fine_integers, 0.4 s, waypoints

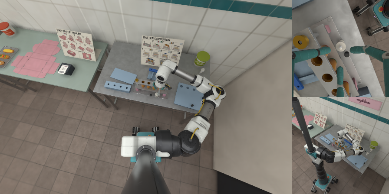R 454 -118 180, 5 -1 -100, -38 93 -3, 49, tips 0 -31 199, 27 15 199, -27 15 199. Base. Head 0 69. Camera 37 -8 1097, 36 0 -93, 0 -100 0
45428,-11764,17966,-5959,30335,-352,4901,0,-3091,19915,2652,1528,19938,-2721,1523,19944,0,0,0,0,11976

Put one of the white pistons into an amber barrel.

44943,-10795,16055,-4875,29506,-755,4909,0,-3097,19912,2633,1500,19931,-2681,1499,19881,2,11,0,0,11974
